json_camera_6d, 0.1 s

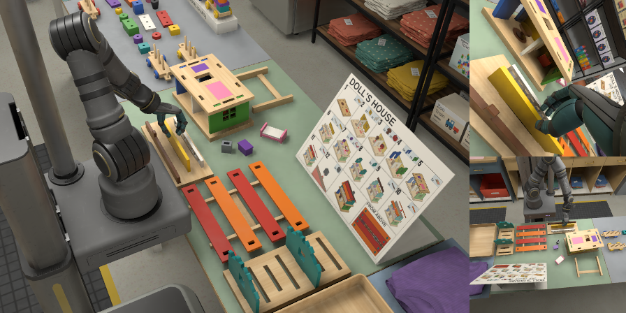R -179 -70 1527, 10 84 53, 90 -31 32, 17, tips 12 24 104, 20 54 105, 5 54 105. Base. Camera 1103, 0 -71 -70
{"arm": {"position": [-0.179, -0.070, 1.527], "rotation": [-0.431, -0.439, 0.789, 0.897, -0.306, 0.320], "gripper": 0.017, "thumb": [0.012, 0.024, 0.104], "index": [0.020, 0.054, 0.105], "middle": [0.005, 0.054, 0.105]}, "base": [0.000, 0.000, 0.000]}

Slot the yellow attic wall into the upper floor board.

{"arm": {"position": [-0.179, -0.058, 1.540], "rotation": [-0.431, -0.438, 0.789, 0.896, -0.307, 0.320], "gripper": 0.017, "thumb": [0.012, 0.024, 0.104], "index": [0.020, 0.054, 0.106], "middle": [0.005, 0.054, 0.105]}, "base": [0.000, 0.000, 0.000]}
